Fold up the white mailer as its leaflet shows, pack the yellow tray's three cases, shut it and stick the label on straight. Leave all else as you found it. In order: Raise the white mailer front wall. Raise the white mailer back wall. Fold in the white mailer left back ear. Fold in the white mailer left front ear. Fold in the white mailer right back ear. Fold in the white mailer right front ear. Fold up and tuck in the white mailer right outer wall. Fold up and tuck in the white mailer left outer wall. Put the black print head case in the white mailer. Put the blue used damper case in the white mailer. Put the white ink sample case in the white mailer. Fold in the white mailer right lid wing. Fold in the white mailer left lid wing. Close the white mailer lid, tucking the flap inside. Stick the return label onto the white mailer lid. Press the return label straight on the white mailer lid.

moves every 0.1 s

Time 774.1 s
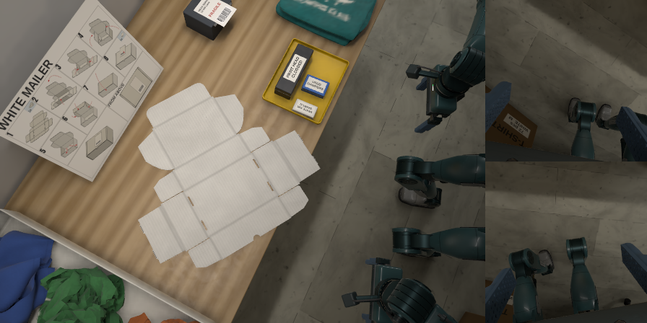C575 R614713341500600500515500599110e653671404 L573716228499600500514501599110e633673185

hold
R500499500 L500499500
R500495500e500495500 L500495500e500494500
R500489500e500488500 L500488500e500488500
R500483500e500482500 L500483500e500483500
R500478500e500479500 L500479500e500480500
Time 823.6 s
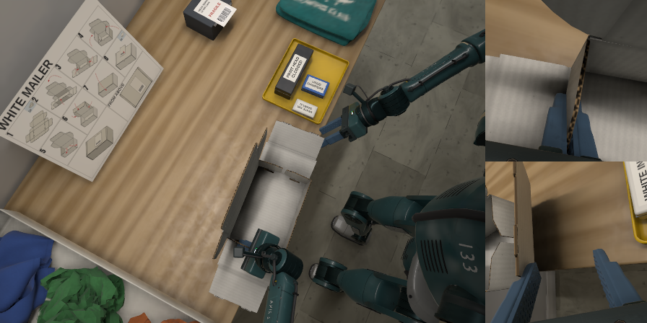C575 R553739330428565475522555581056e655676374 L496752255451584523541499591002e512671177

R467472487506489499500
R464476487511492497500
R461480490515496496500e454518500
R459482491517500495500e445522496
R459485492517504494500e439522490
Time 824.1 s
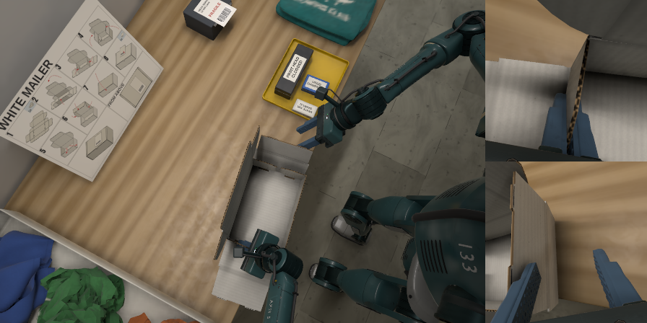C575 R534728324435574486518533593056e634681376 L496752254450584522540500592003e512671177

R461488489517508493500
R464490485517511493500
R474494479516512493500
R484498475515512494500
R491507474511509496500
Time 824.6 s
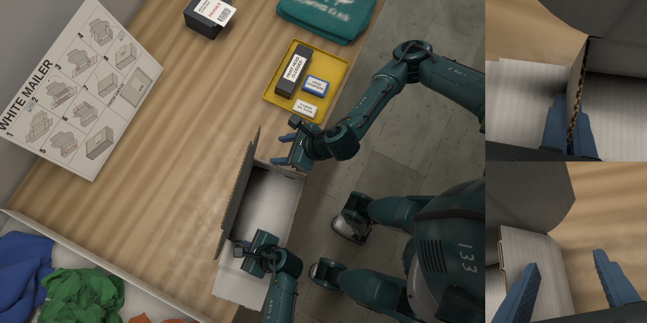C575 R521725315444581519537504593056e601691362 L496752254450584522540500592002e512671177

R492515476506506498500
R493524481
R494530486e495510487
R496534492
R498536497
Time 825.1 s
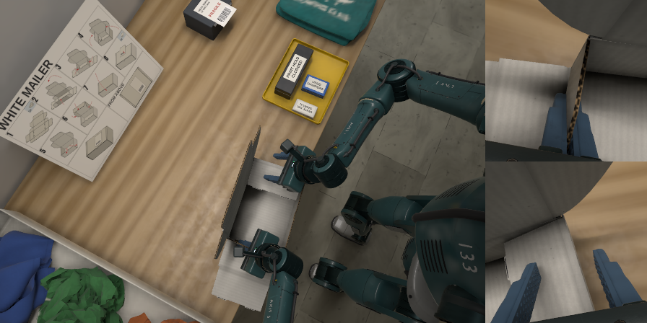C575 R518738307446581524541500591056e594697353 L496752254450584521540501592002e512671177

R501536501
R502534504
R502523504501500499500
R501510503
hold
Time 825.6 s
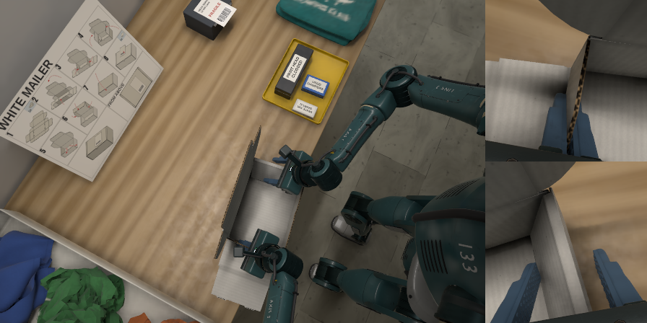C575 R519749308446581524540500591056e597701351 L496752254450584522540501591002e512671177

hold
hold
R499501502500498500460
R499501503500497500460
R499501503500496500460
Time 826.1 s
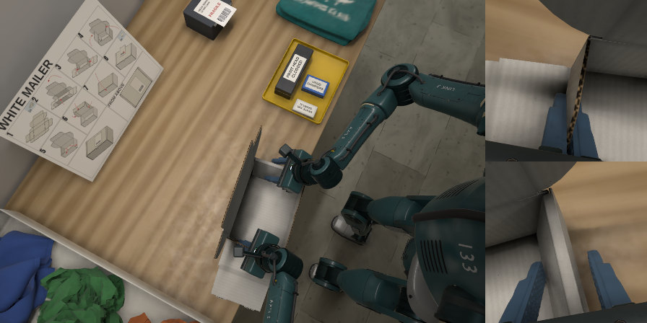C575 R519749309445581522538500593040e598701352 L496752254450584522541500591002e512671177

R498500504500496500460
R498500505501496500464
R499500507501497499500
hold
hold
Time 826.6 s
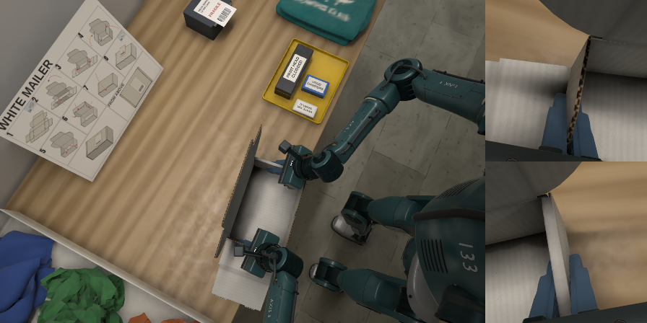C575 R519748310444581519532500595009e600699354 L496752255450584522541501591002e512671177

R498502499501500500500
hold
hold
R498508499500500500507e499500500
R498514499
R498519499500500500507
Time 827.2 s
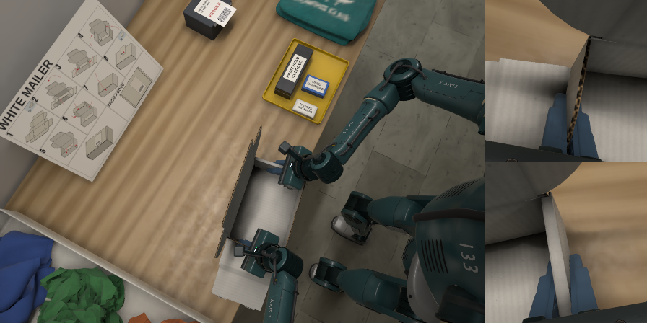C575 R518749310444581520532499595010e599699354 L496752255450584522541500591002e512671177

R499521499
R499519499
hold
hold
hold
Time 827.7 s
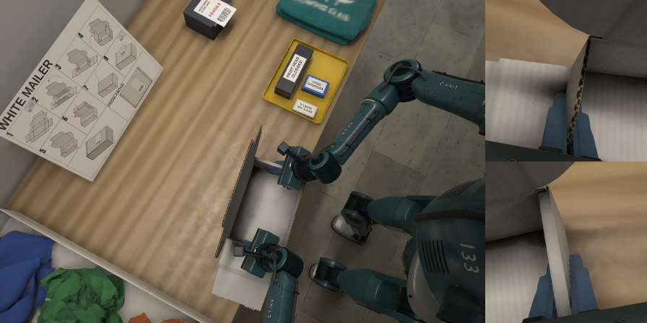C575 R519751310445582519532499595010e599699354 L496752255450584522541500591002e512671177

hold
R499516500500500501490 L513485493500501499540
L524462488500500496540
R500515502 L528446486500497490540e502469474
L528450480499494482540
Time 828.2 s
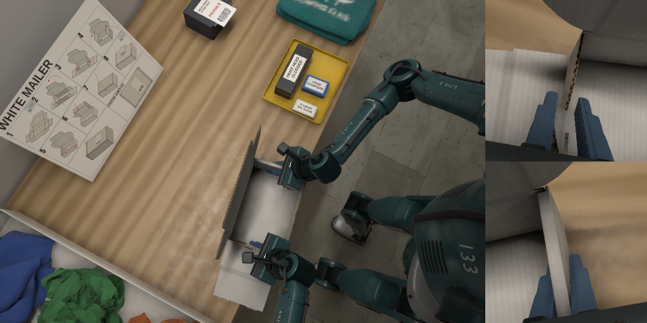C575 R518751310445582518531500595009e599699354 L504740250455587521539498592025e513665171

L524466466499495480500
L518486451501498484500
L513503445503499491500
L510514447505497499500
L507523457507494507500
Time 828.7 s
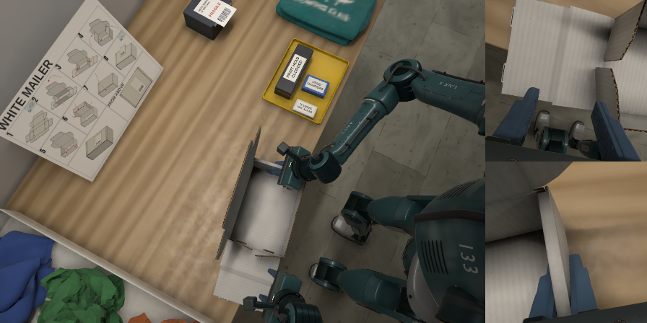C575 R518751310445582518531500595009e599699354 L514734227473594523532487594056e531656144

L504528467508492512500
L503530472507492514500
L502529474507492514500
L502530474507492515500
L501530476508493515500
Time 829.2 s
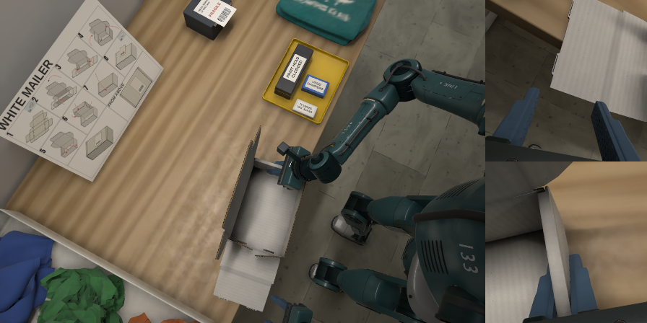C575 R518751310445582518531500595009e599699354 L516749211448580529523481595056e541657137

L494538485507494512500
L484545495504496508500
L476535504502498504500
L474515507
L481503506
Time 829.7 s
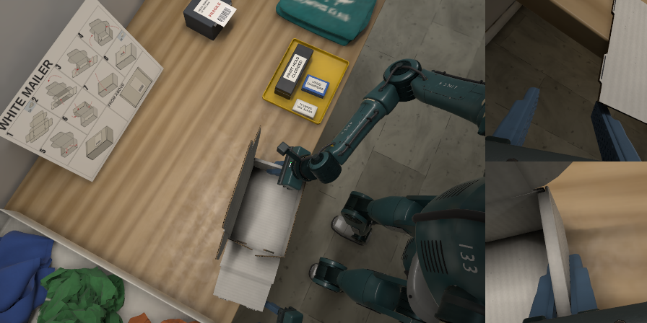C575 R518751310445582518531500595009e599699354 L509765208436570531520476595056e535669144

hold
hold
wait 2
L498501501
hold
L498502501
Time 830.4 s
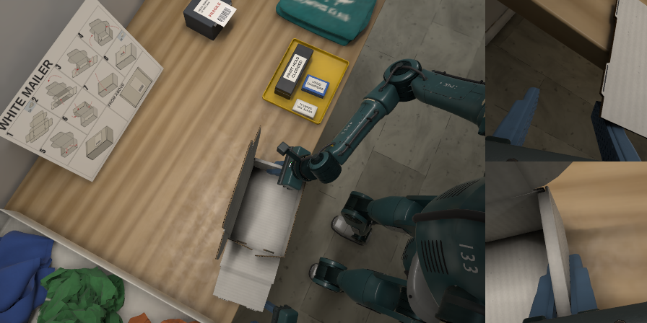C575 R518751310445582518531500595009e599699354 L507765209436570531520477595056e535669144

hold
L498501501
hold
L498498501
L497483500502501502500
L496465499505503505500
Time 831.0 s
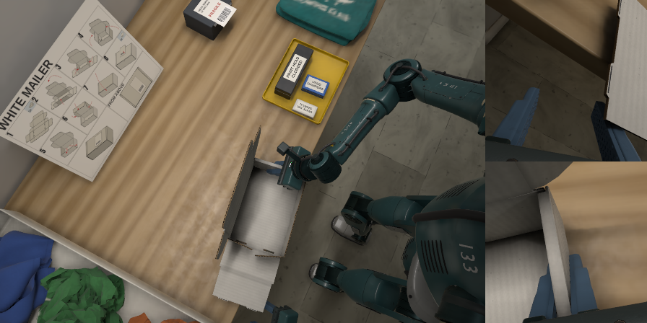C575 R518751310445582518531500595009e599699354 L506760209435568533522475594056e535667143

L497455503505506507500
L498454510504508506500
L499455518502510503500
L500457523501512501500
L501463529499513497500
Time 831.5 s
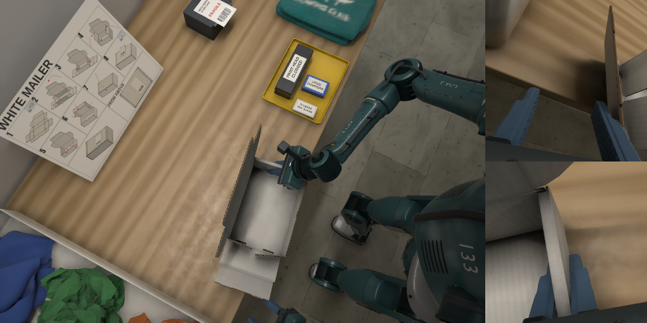C575 R518751310445582517531501595009e600699354 L506737216438563546539474588055e545654134

L500469533498513494500
L495475538497512493500
L487481540497510494500
L479487540495505494500
L473491538493500495500e460512529
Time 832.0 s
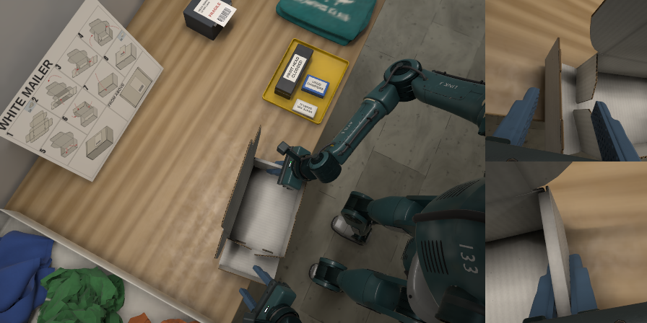C575 R518751310445582518532500595009e599699354 L501725235453573550549475583056e539655138

L470494535491496497500
L469496532489493498500
L480499529487491500500
L495500527485489503500
L505506525487490504500
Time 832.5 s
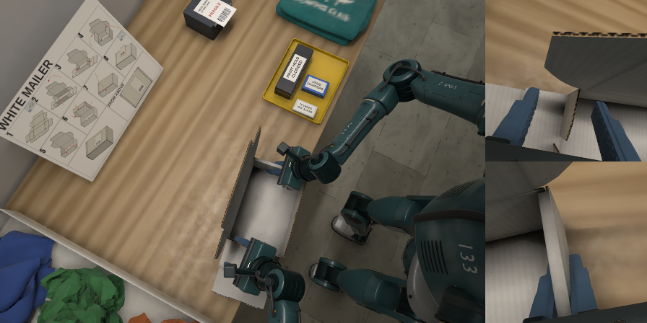C575 R518751310445582519532500595009e599699354 L492724251447581526536494593056e518661161

L509512524491493503500
L508522520495496502500
L505529516e494516525
L502534509e498513515
L501536503e502515508
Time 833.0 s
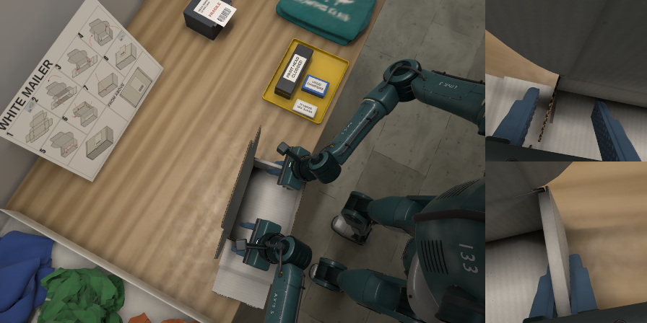C575 R518751310445582518532500595009e599699354 L495737259444581518531500595056e511669178

L500536499e504517503
L498534497e505516501
L498523497e503509500
L499510499
hold
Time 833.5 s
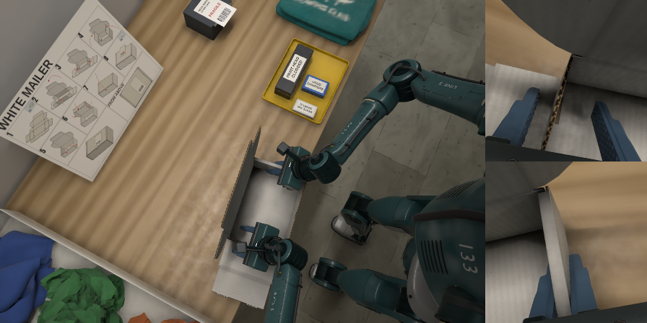C575 R518751310445582518532500595009e599699354 L495748257444581518531500595056e513675179

hold
L502498506500500498500
L506496512499500497500
L507495515
L508491512499500496500
L514472496498501485500
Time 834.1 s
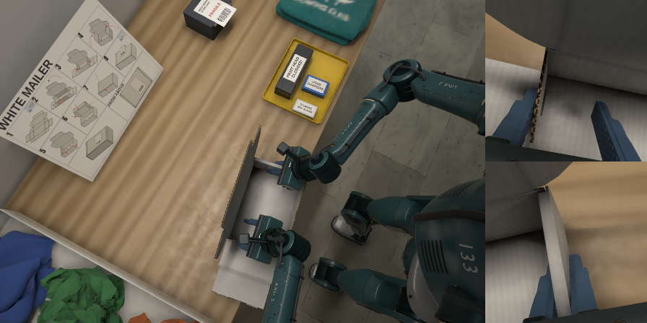C575 R518751310445582518532500595009e599699354 L498745262447583518531500595056e512675183

L521453481498503475500
L516460482499503480500e500466472
L507484493499502491500e500485490
hold
hold
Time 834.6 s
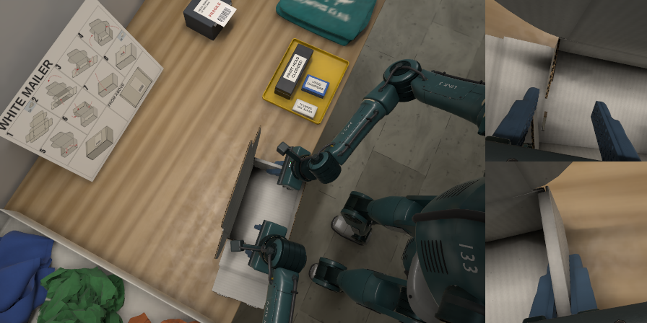C575 R518751310445582518532500595009e599699354 L505731257470594517534494594056e511664174

hold
hold
L503501488501500495460
L508500475501501490460
L511499468502501488460
